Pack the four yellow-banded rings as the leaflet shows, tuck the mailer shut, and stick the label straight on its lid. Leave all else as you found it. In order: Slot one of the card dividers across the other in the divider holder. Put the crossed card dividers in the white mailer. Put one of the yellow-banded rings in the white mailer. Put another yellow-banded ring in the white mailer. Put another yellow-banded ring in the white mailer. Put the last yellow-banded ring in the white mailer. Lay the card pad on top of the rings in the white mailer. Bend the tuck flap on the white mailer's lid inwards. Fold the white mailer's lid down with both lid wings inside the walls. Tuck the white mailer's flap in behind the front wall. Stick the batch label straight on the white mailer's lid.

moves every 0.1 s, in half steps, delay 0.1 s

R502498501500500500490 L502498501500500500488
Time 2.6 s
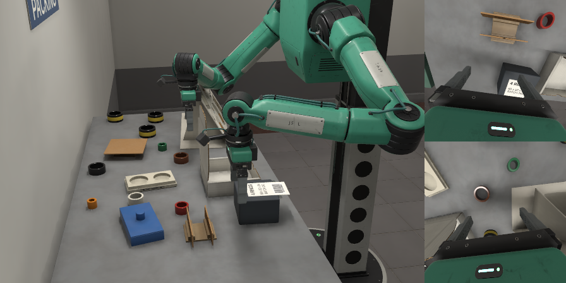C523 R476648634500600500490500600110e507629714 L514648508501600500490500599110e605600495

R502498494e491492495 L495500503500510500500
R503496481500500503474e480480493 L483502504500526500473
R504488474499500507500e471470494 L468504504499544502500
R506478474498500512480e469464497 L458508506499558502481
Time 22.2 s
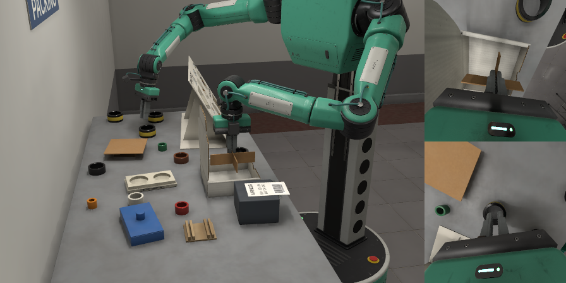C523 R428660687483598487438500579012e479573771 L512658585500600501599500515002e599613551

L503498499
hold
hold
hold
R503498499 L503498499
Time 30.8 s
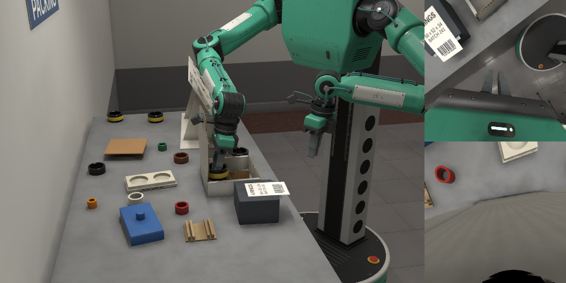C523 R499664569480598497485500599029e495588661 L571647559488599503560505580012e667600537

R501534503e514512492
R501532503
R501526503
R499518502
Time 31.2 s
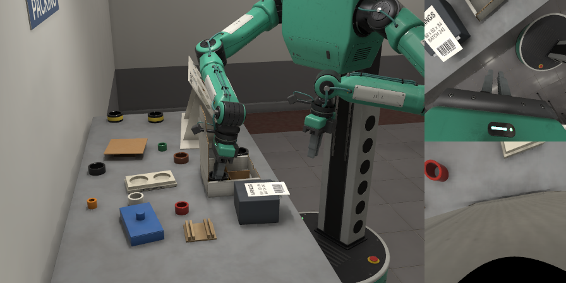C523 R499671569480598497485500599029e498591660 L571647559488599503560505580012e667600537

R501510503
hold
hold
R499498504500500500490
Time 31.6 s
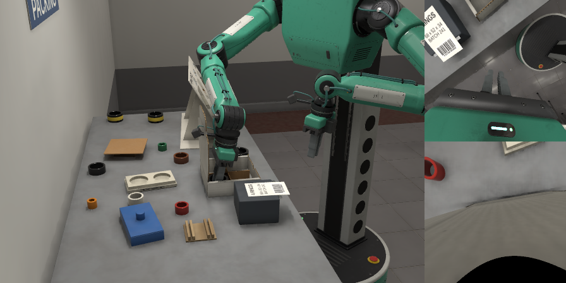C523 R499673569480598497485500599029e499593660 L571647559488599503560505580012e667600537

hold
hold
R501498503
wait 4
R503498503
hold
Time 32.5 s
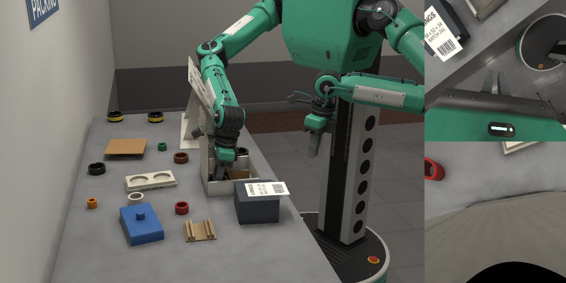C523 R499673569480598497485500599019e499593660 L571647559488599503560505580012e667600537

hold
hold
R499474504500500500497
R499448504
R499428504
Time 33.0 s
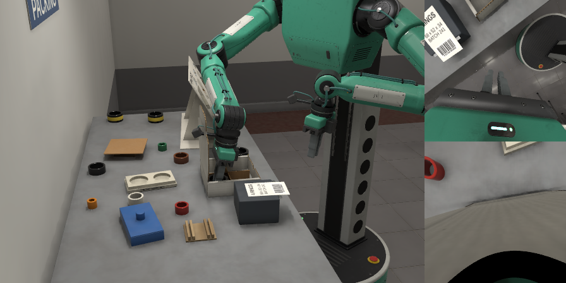C523 R499672569480598497485500599019e498592660 L571647559488599503560505580012e667600537

R508424507500498500500e479460505
R543426522500492500500e474460512
R576432543500484500500 L497500508500498500500
R571426562500474500500 L481502527500490500500
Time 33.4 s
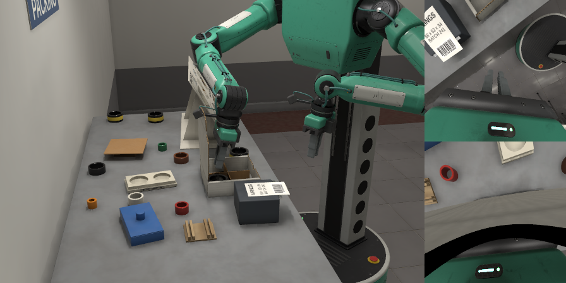C523 R505655572480598496481500598016e491583664 L571647559488599503560505580012e667600537

R541414575500468500500 L462506552501482503500
R502412582501466498500e442448564 L440512576501476503500
R471416585503464499500e443448575 L430518594503470503500
R448424585503464499497e444454588 L423518600503466503500
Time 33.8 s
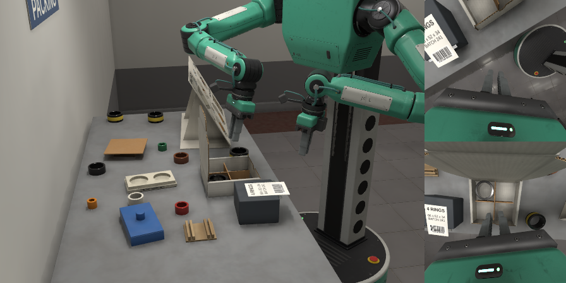C523 R512640585481598491462501592016e482576673 L564649568487599503550504587012e658609540

R436432583503464499500e449460599 L425518600502466505500
R427438584500464500500e455464605 L425518600502466505500
R420446584500466500500e461466612 L427518601502466505500
R416454584501466498500e470470612 L427518601503466503500
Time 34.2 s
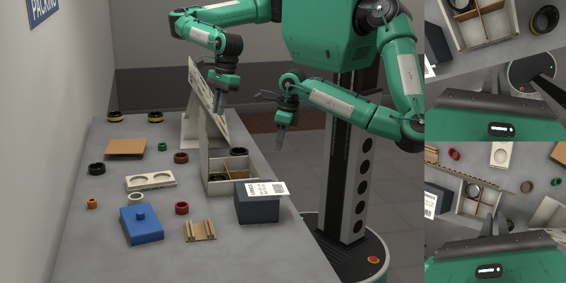C523 R499625602483598487438500579013e471567694 L547653589484599501526503596012e636625550

R416460584501464498500 L425516600503468503500
R415468586500464500500 L426518598502468505500
R416474589502464501500 L428516597502468505500
R418482589502464501500e501488607 L440514582502472505500
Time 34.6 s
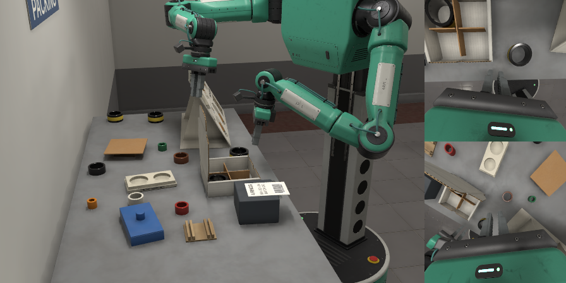C523 R481616620488598483420501560013e466562720 L531657610482598499502502600012e615637567

R420488592500464500500e508492605 L454510562503478503500
R421494593500464500500e513496603 L477506534503488503500
R425500594500462500500 L494502511501496503500
R430506593500462500500
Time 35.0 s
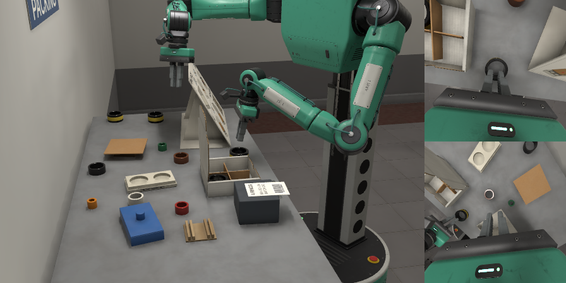C523 R463614640493598480407500537013e468560744 L521660624480598497485500599012e604641580

R433512597500462500500
R439522601502460501500e528504576
R443528605501460503500e528502568 L502498501
R448536602499462502500e530506564
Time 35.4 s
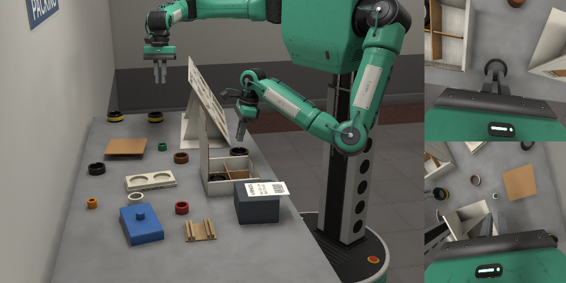C523 R448617661499598479400501509013e473562763 L521660624480598497485500599012e605641580

R454542602500462500500e530512558
R460546605500460500500e528508551 L503498499
R466552605500460500500
R472558605500462500500
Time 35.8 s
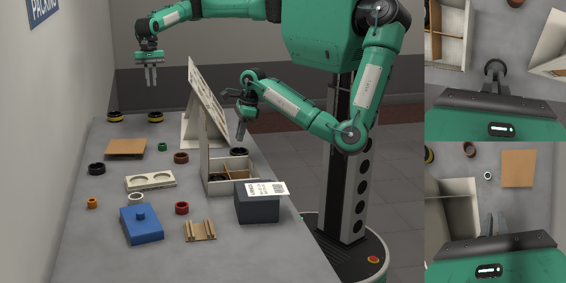C523 R437628687505598479403500476013e482563779 L521660624480598497485500599012e604641580

R479562603499464502500
R486566603499464502500
R491568601500464500500
R496572599500464500500
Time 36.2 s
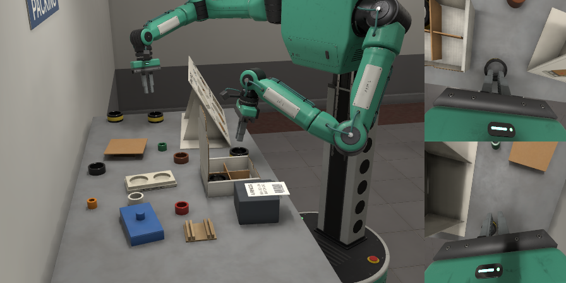C523 R432640707510598481411500454013e487565786 L521660624480598497485500599012e604641580

R499574596501466503500
R504566582501472503500
R506550564500478500500
R505526534500488500500
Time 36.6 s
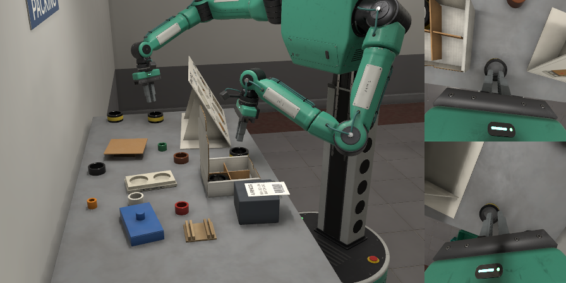C523 R432656727514598484425500434013e491566791 L521660624480598497485500599012e605641580

R503506510
hold
hold
hold
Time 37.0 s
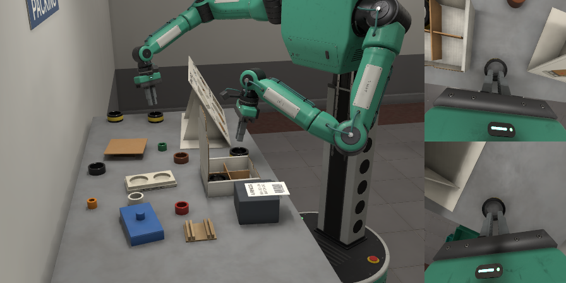C523 R432659731515598485429500430013e492567791 L521660624480598497485500599012e605641580

hold
R503496497
R504496495 L503498499
hold
hold
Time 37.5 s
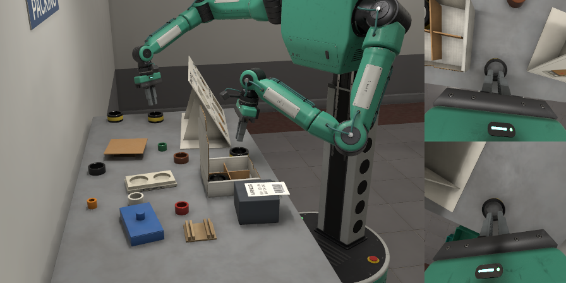C523 R432659731515598485429500430013e492567791 L521660624480598497485500599012e605641580

L504498499
hold
L502506501
L501522504
L500536506
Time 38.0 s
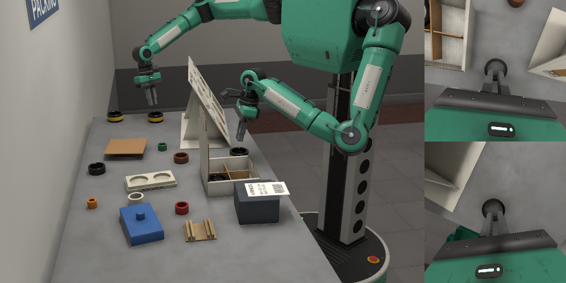C523 R432659731515598485429500430013e492567791 L521661624479598497485500599012e605642580

L501546503
L502548501e515502501
L503544499
L503532499
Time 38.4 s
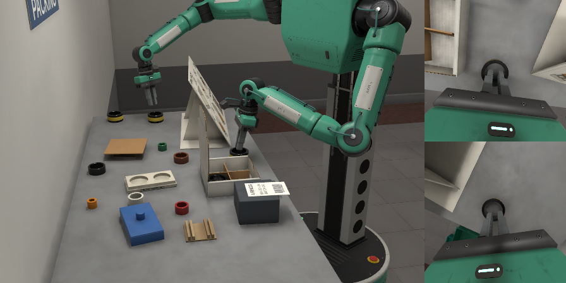C523 R432659731515598485429500430013e491567791 L521670625480598497485500599012e608643581

L503522499
L502510501500500500518
L502504501
hold
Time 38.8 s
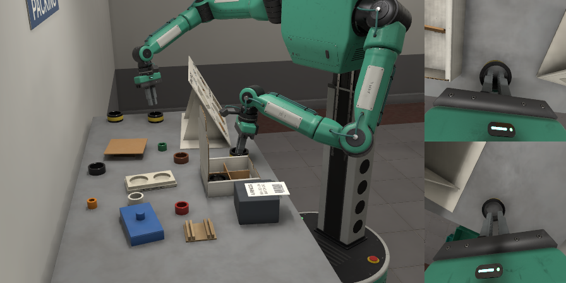C523 R432659731515598485429500430013e491567791 L521675625480598497485500599018e610643581

hold
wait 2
L503478499
L499454496
L485426484
